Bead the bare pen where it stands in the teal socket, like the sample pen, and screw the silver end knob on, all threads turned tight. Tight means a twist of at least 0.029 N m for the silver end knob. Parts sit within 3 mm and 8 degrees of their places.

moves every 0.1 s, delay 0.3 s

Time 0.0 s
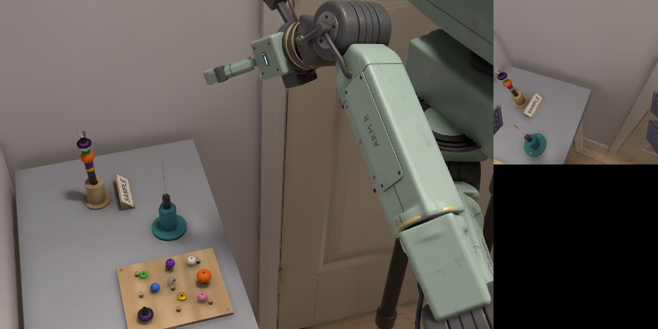C542 R498649469451561562580505559120e557656358

hold
B496503500
B485510500
B471519500
B461526500
B457529500
B461526500
B470520500
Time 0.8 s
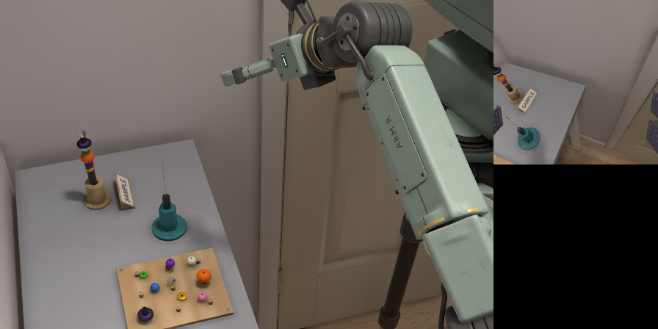C542 R513649468451561562580505559120e569656357

B485510500
hold
hold
hold
hold
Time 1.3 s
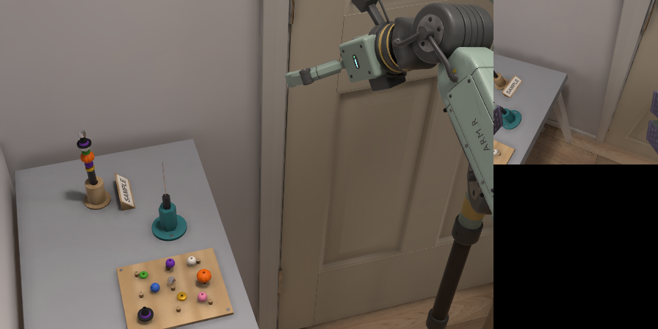C542 R526649467450561562580505560120e585656356

hold
hold
R496503498500498500470
R492506494499495499500
R484512489498490497500
R476517485497485496500
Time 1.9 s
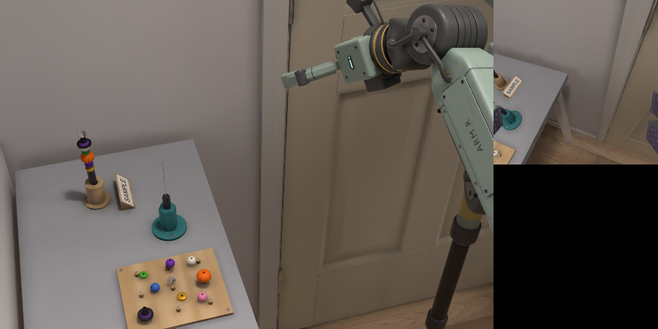C542 R524649467450561561580505560119e584656356

R469522480497481496500
R464526476497478495500
R462527475497477494500e509470512
R461527474497477494500e491478511
R461527474497477494500e471493505
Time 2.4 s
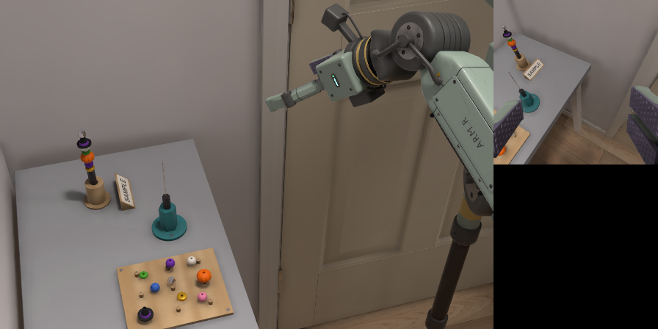C542 R511659458440567543561503580090e592647359

R460528475498476494500e459503502
R459528475499475494500e452510503
R461526476499477494500e453514504
R464524477499479495500e459513505
R469521481500482496500e465513506
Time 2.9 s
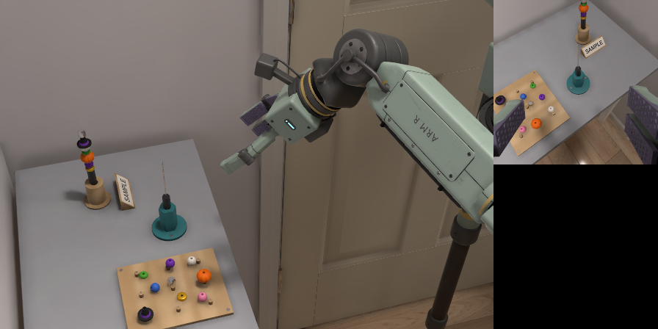C542 R493672446437575517527501596090e577644361

R478515487500487497500e475509505
R487509492500492498500e486504504
R494504496500496499500
hold
hold
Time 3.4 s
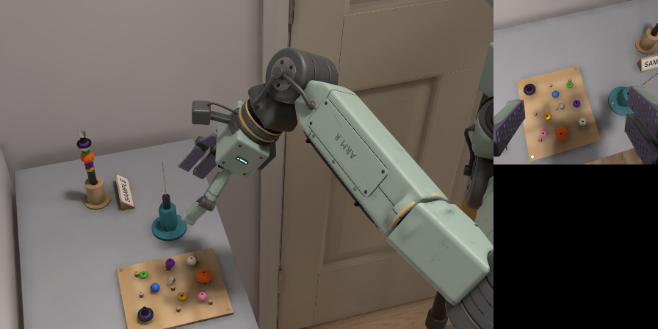C542 R477683437441581498497500600090e562649364

hold
hold
R500502499500503499460
R499504498500507498460
R499508496500513495460
R499512493499519492460
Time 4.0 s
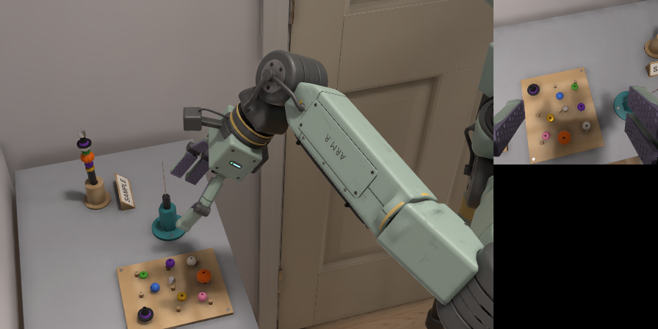C542 R476684436442581498496500600089e562650363

R498517491498525490460
R497520490497531489460
R496521491495533488464
R497521491494533489500
R497522492492534490500
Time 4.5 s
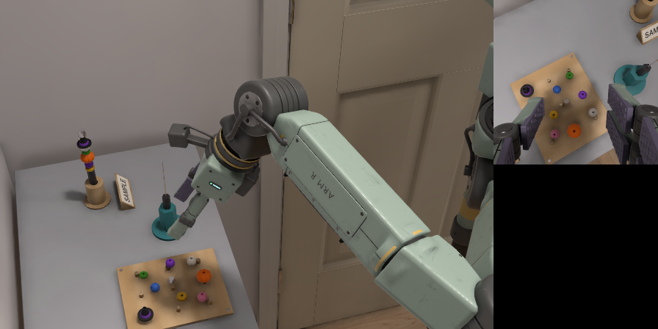C542 R475692432460590517539500592044e562661360

R497522491491535490500
R497522492490535491500
R497522493489533493500
R498521493488533495500
R498520493488532496500
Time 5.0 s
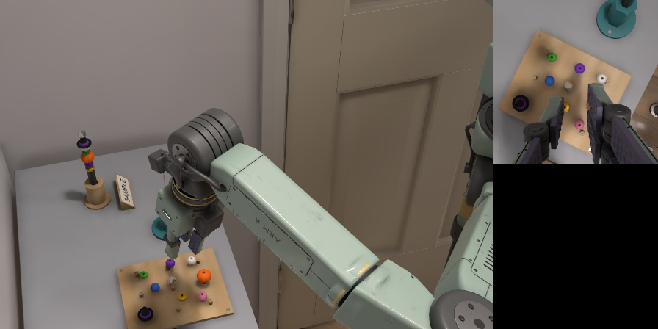C542 R474703427489598519585499552022e552667363

R499518494489528498500e485504509
R499515496491523499500
R500511497493517500500
R500506498496510500500
R500503499498505500500
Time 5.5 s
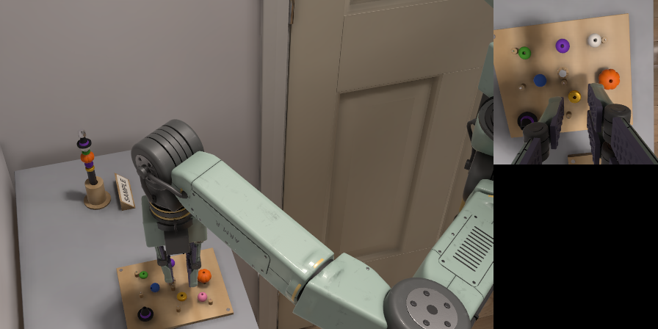C542 R473712425500600504600500507022e543669368

hold
hold
hold
R500504500
R500509500
R500515499
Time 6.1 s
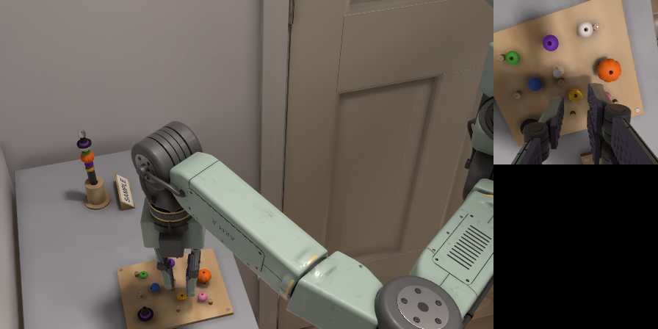C542 R473714424500600500600500497022e542669369

R501518499
R501516500
R500510500
hold
hold
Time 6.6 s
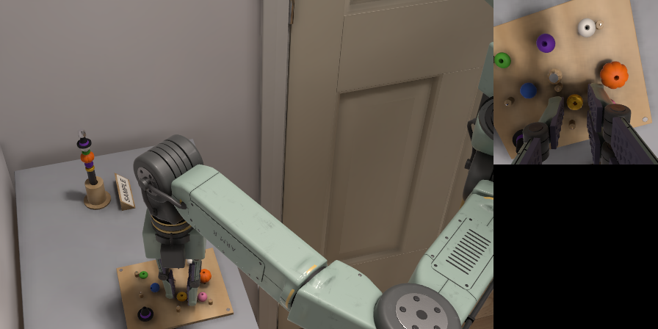C542 R473721424500600500600500498022e543672368

R500501500500500500490
R500501500500500500490
R500501500500500500490
R500501500500500500491
hold
hold
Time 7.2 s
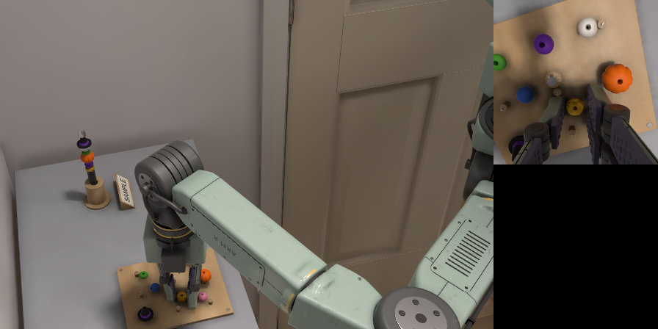C542 R473722424500600500600500497015e543673368

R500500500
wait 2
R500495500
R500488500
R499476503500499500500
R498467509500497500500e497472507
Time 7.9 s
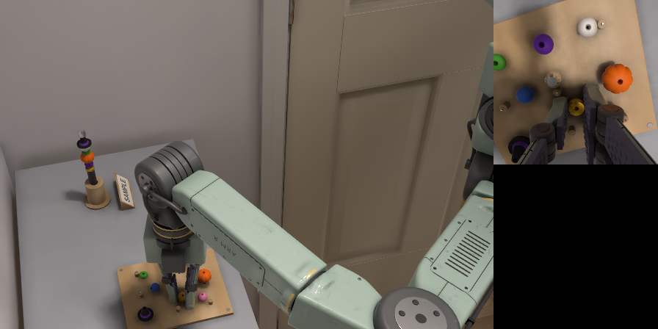C542 R473722424500600500600500497013e543672368

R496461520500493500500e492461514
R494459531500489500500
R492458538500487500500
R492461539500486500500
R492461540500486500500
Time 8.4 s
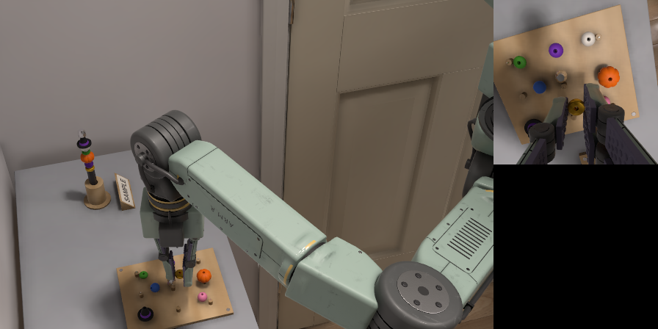C542 R472704432500600500600500507014e539658374

R492462540500486501500
R492471537500489501500
R493480534500491500500e483492527
R495491525500494500500e486500519
R496497517
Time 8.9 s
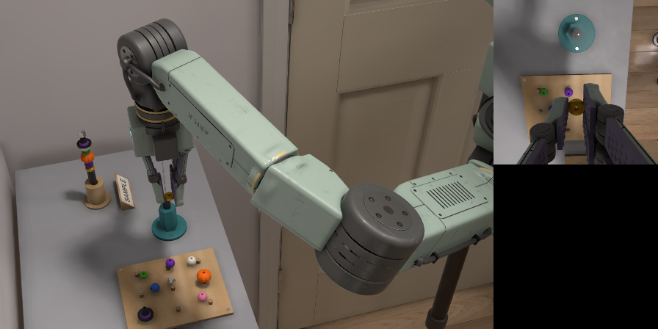C542 R468686450500600500596500529013e529645390

R498501507501499500500
hold
hold
hold
R499501503
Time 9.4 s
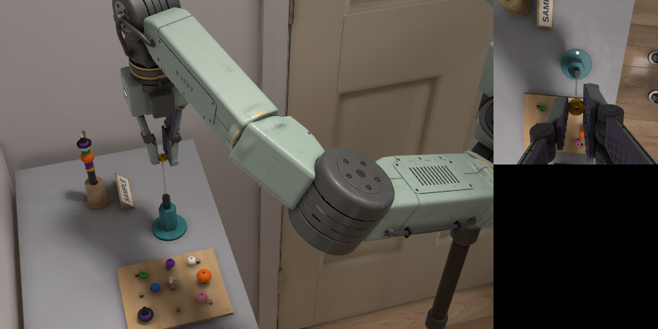C542 R466682460500600500593500536013e525645396

R498503505
R499505504
R500505502
R500505501
R500506500
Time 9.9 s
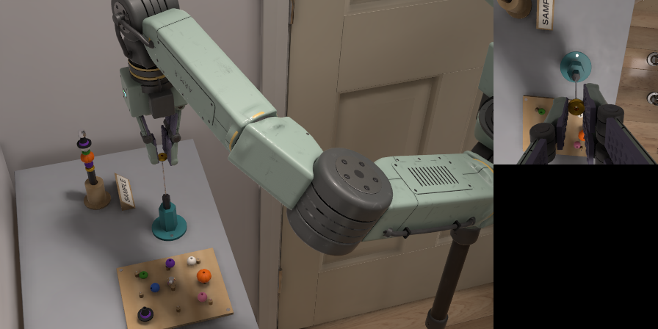C542 R465683461500600500593500536013e524646397

R500511500
R500516500
R500523500
R499528500
R500530500
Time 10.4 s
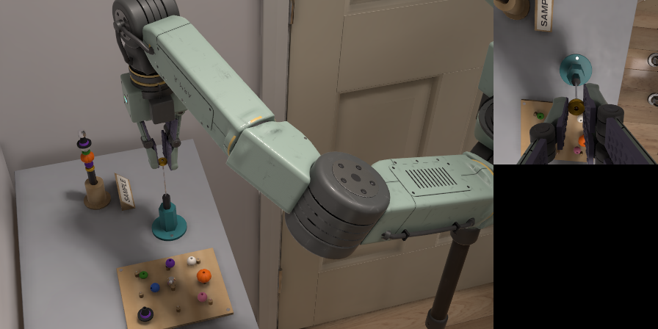C542 R465688461500600500593500536013e523648395

R500528500
R500521500
R500513501500500500511
hold
R500502500
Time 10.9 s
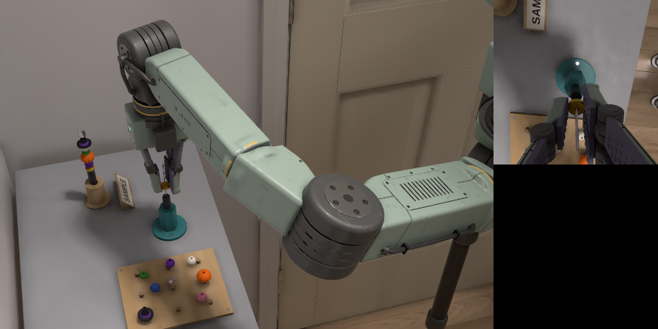C542 R465702461500600500593500536013e523654393

hold
hold
hold
R500500499
R502500495
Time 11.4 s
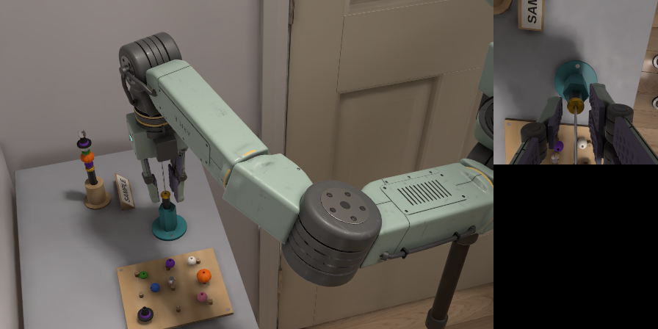C542 R465704462500600500593500536025e522655393

R505500489
R509500477501498501500
R511501468503495502500
R509503471507489503500
R505505480511484505500
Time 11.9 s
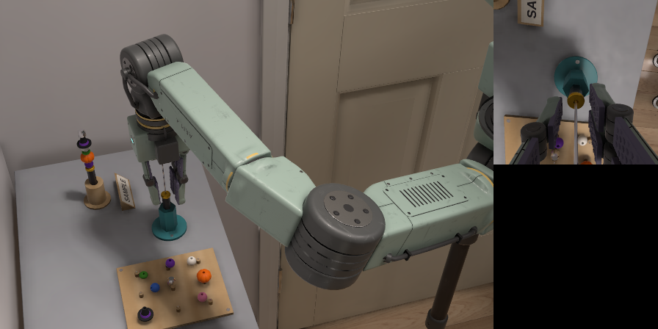C542 R466704458500600500593500537025e526655388

R503507486512481507500
R502507487511480508500
R503506489511481508500
R503506489510481509500
R503507489510481510500
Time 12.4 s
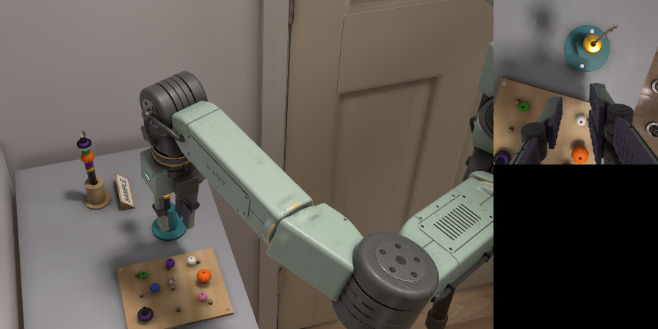C542 R470706446488598514581501559025e540661372

R503507489509481510500
R503507489508480511500
R503507490507481512500e528515485
R503506491506483511500e524514488
R502505493505486509500
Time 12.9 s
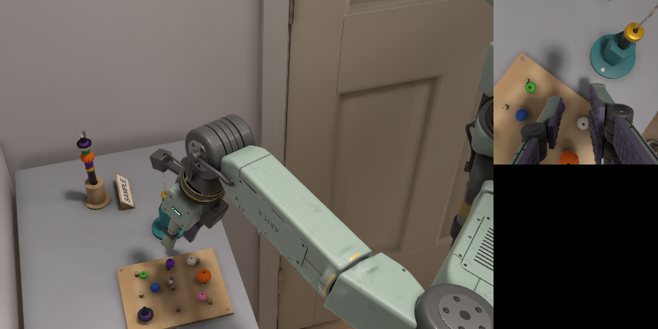C542 R472710440462590523552500585025e556667361

R501504495503490507500
R501502497501494504500
hold
hold
R500501500500500500500
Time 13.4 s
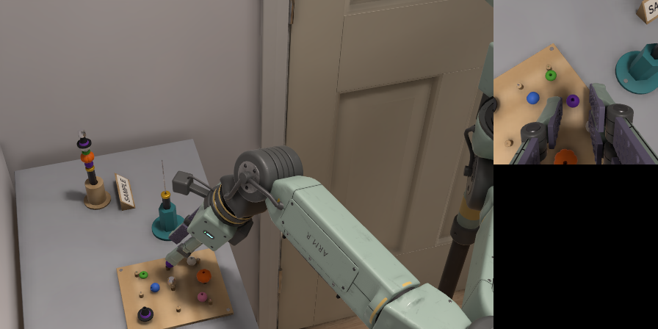C542 R473712437445581519532500595025e565672357

hold
R500500500
hold
R499500500500500498500
R498500500499500496500
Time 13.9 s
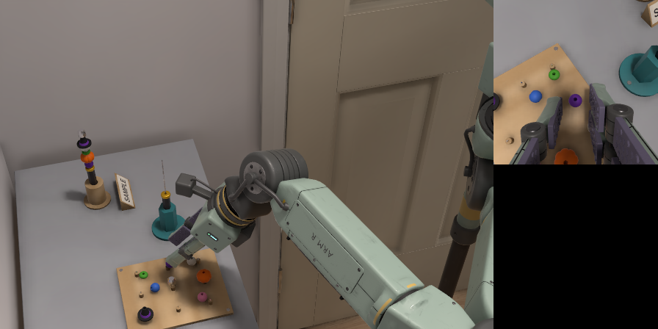C542 R473713437444581518531500595025e565672357

R497500501497500493500
R496500502496500489500
R494500502495500485500
R493500502494500483500
R493500502494500482500
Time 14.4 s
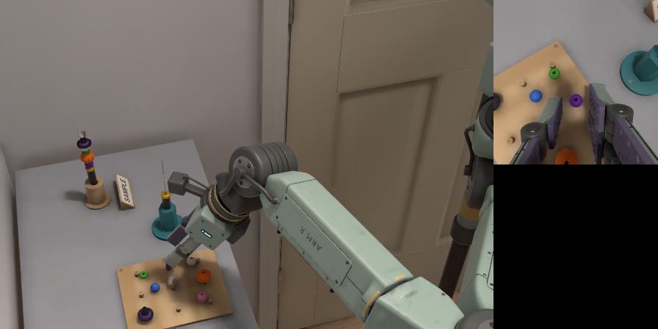C542 R472713437453587515531500595025e559668360

R494501503494500482500
R494501502495500484500
R495500502495500487500
R496500501497500491500
R498500501498500494500
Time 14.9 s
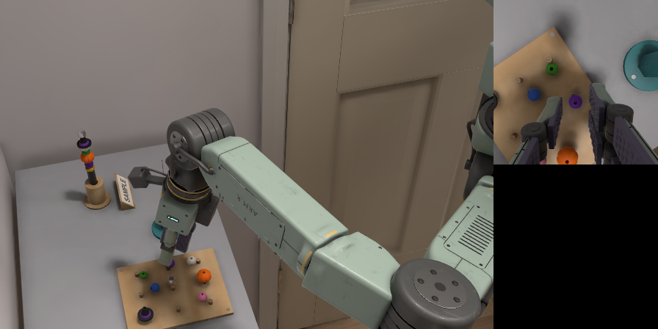C542 R468713438482598506531500595025e543660370

hold
hold
hold
R500504500
R500509500
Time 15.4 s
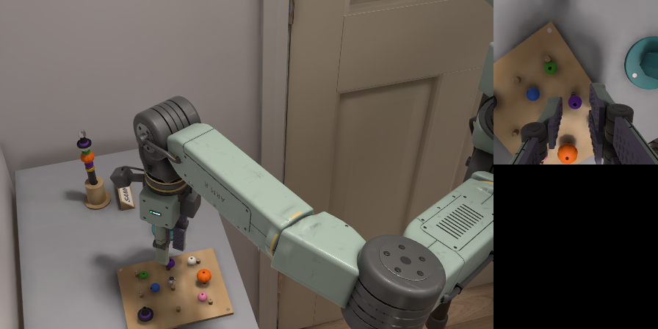C542 R467713438492600503531500595025e538658375

R501516499
R501519499
R500515500
R500509501
hold
hold
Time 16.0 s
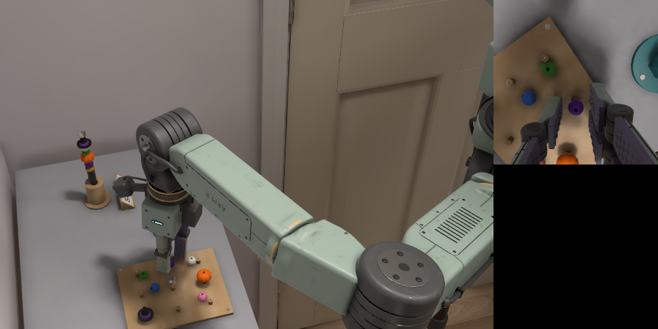C542 R467719438492600503531500595025e538662374

hold
R500500499500500500485
hold
hold
hold
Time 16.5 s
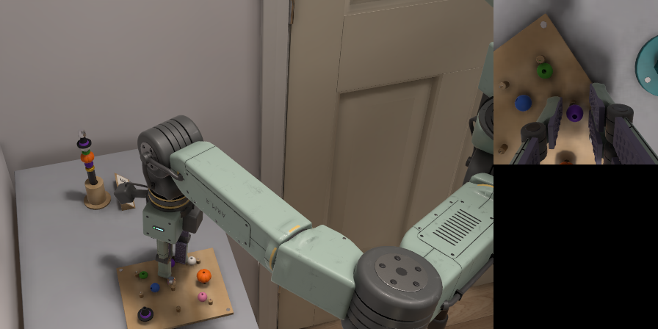C542 R467721438492600503531500595024e538662374

hold
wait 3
R499495500
R500488501
R500475501
R500463502
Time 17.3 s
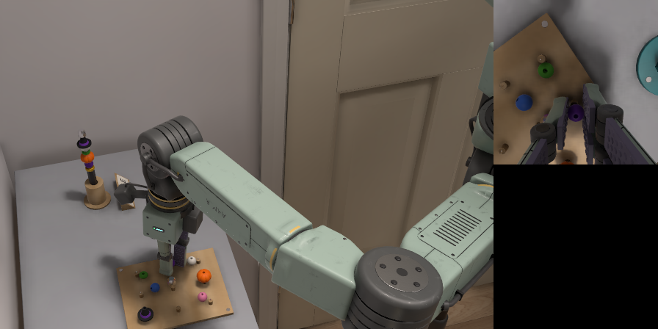C542 R467721438492600503531500595013e538662374

R500451506500499500506
R500453509
R500469507
R500487503
R500500500
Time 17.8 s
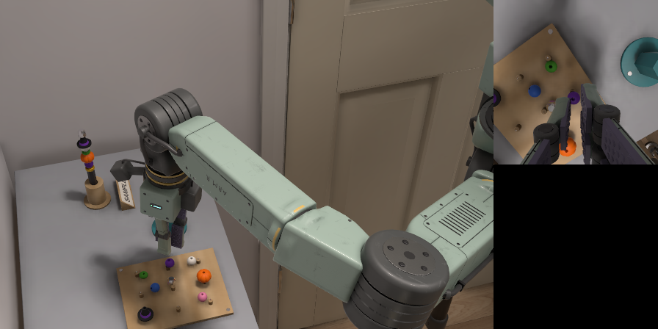C542 R467705440492600503531500595009e538653377

hold
hold
R500507499500501499514
R499515497499502497500
R498527495498503495500
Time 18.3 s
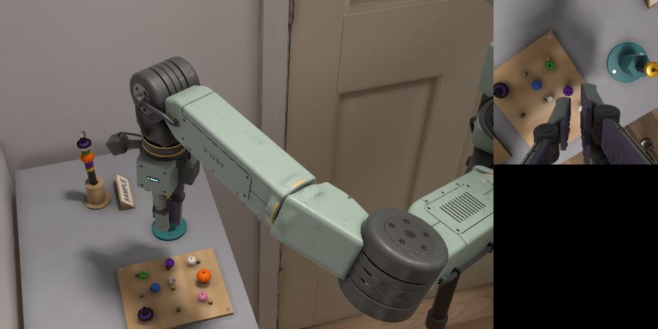C542 R467699441492600503531500595009e537651378

R497536494498504494500
R498538496498503496500
R499533498
R500523500
R500514500500500500500
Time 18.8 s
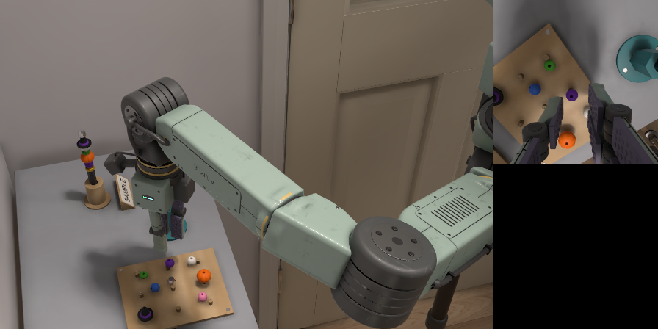C542 R466711439499600501535499594023e534658379

R500507500
hold
hold
R500499500500500500484
hold
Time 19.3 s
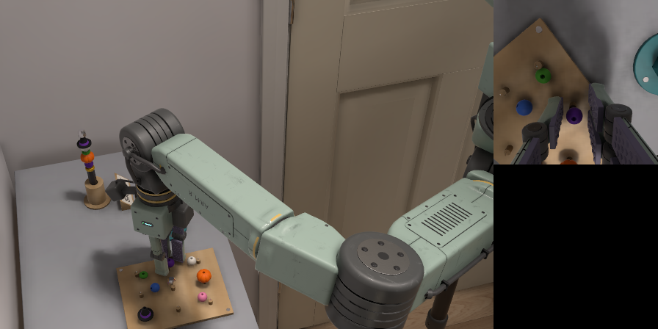C542 R466721439500600500536500593023e533661378

hold
hold
hold
hold
hold
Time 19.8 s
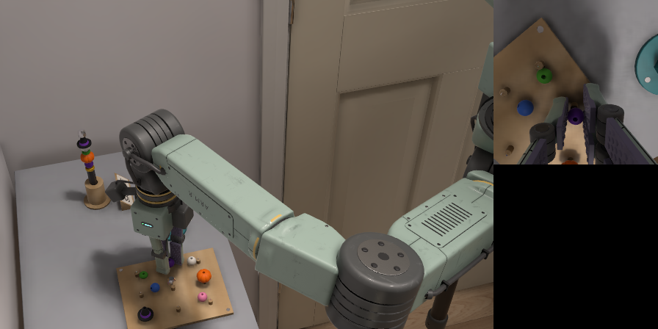C542 R466720439500600500536500593013e533661378

hold
R501498500
R501496500
R501494501
R501492501
R501490501
R501488501
hold
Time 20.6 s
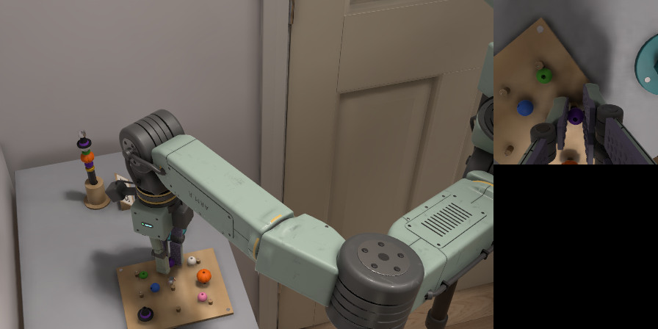C542 R466720439500600500535500593013e533661378

hold
hold
hold
R501493501500500500510
R501493501500500500509
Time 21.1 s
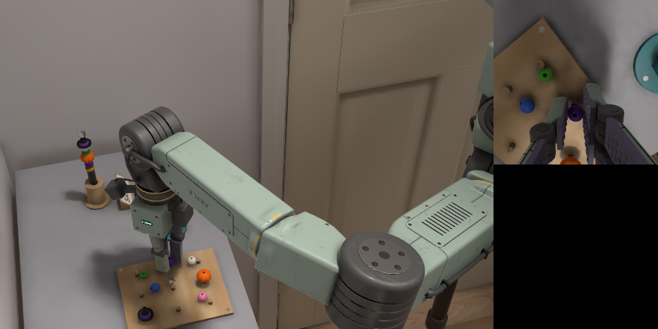C542 R466719439500600500536500593013e533660378

hold
hold
R500501500500498500500
R500500500500495500500
R501500499500490500500
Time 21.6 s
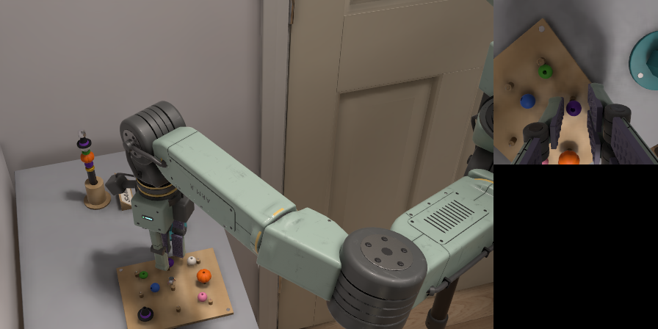C542 R466717439500600500536500593022e534659378

R501500499500484500500
R502500499500476500500
R502499499500468500500
R502500499500462500500
R502500500501457500500
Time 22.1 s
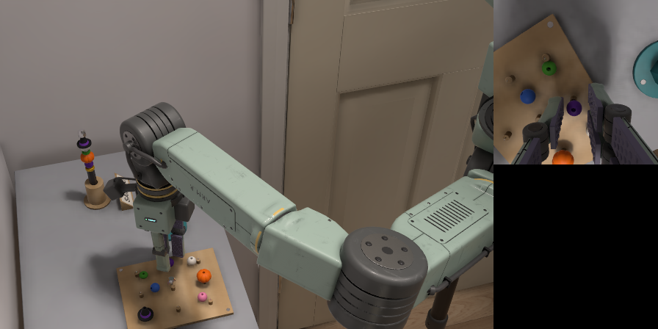C542 R467717439500600500512500599022e534658378

R502500500501456500500
R501500500500455500500
R500499500500455500500
R501500500500457500500e501493502
R500500500500461500500
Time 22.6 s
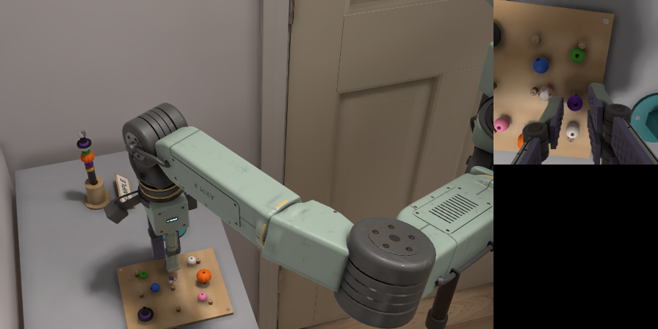C542 R468717438500600500447500585022e536653379

R500500500500466500500e499502500
R500501500500471500500e498509498
R500505500501475500500
R500505500500481500500
R501504500500487500500
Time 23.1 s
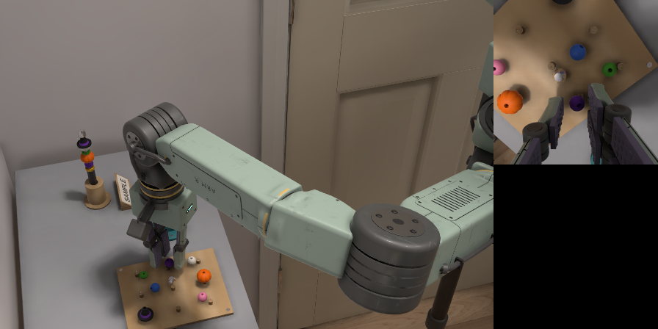C542 R468717438500600500405500531022e536652379

R500502501500493500484
R500501500500497500500
hold
hold
hold
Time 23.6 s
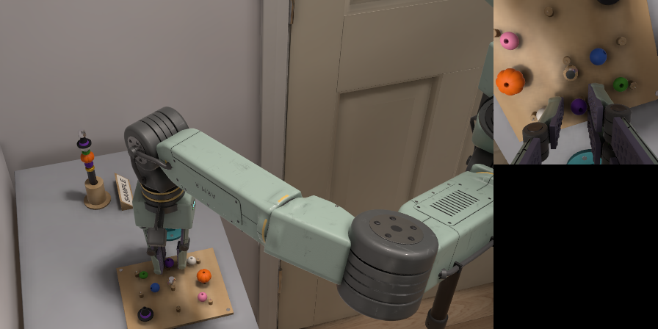C542 R468719438500600500400500505021e536652379

hold
hold
hold
R502499500
R503498500
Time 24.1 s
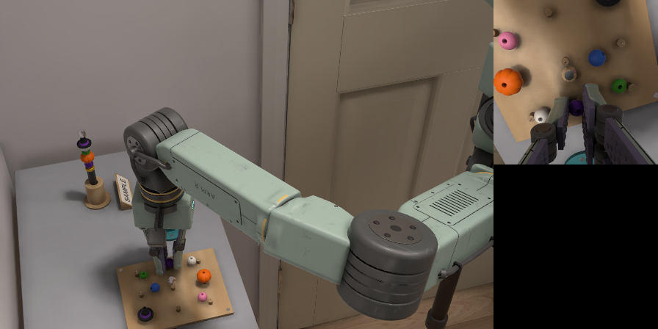C542 R468719438499600500400499505012e536652379

hold
R504497500
R505496500
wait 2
R506494500
R507493500
R508492500
